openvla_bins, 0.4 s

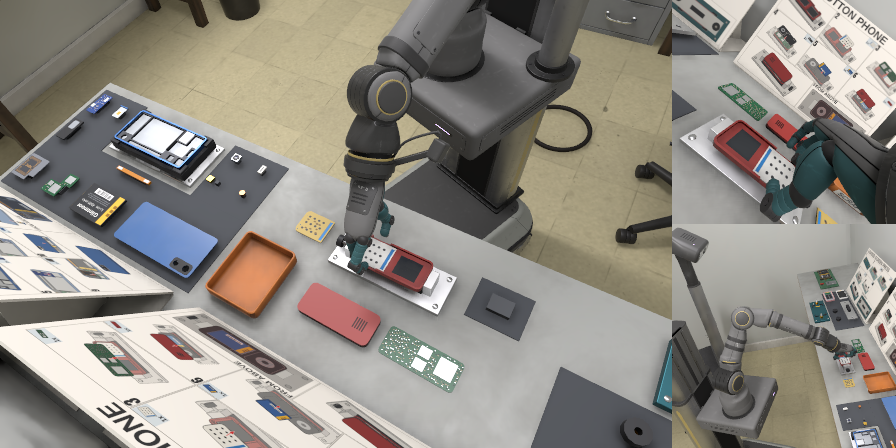R 55 40 672, 25 61 75, -51 74 -43, 31, tips 13 9 91, 13 69 92, 5 36 62. Base. Camera 626, -9 -55 -83

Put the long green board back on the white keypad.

141 169 89 135 120 135 97 128 128 128 128 128 128 128 128 128 128 128 128
